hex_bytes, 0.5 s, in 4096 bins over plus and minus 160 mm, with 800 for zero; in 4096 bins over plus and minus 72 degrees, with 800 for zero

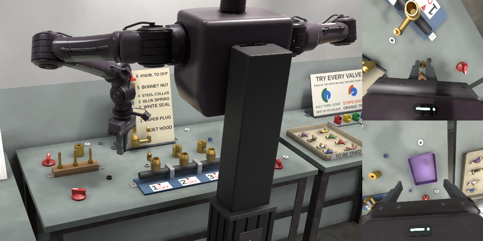R 356 722 1855, 0 100 0, 94 0 34, 110. L -156 788 1539, 0 100 0, -42 0 -91, 16. Base. Camera 896, 2 40 92, 100 -6 0

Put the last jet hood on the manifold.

801806802800800800000AE355C7A97FD7FD5ABE62800800800
